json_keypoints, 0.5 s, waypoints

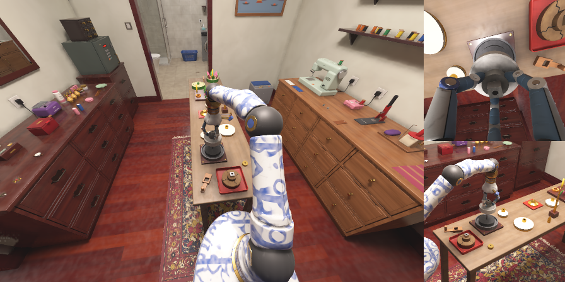R 585 133 971, 0 1 -100, -81 59 1, 39, tips 0 -27 146, 24 14 146, -24 14 146. Base. Head -1 46. Camera -10 150 1508, 71 -1 -70, -2 -100 0
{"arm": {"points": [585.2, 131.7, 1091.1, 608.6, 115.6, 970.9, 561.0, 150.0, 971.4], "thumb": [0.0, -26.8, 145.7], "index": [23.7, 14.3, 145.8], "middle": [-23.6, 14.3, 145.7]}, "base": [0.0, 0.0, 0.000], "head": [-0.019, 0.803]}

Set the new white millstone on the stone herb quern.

{"arm": {"points": [584.9, 130.4, 1061.1, 602.0, 118.6, 940.8, 566.1, 144.4, 941.3], "thumb": [0.0, 0.4, 131.7], "index": [-9.7, -5.9, 123.5], "middle": [10.2, -2.1, 124.8]}, "base": [0.1, -0.1, 0.000]}
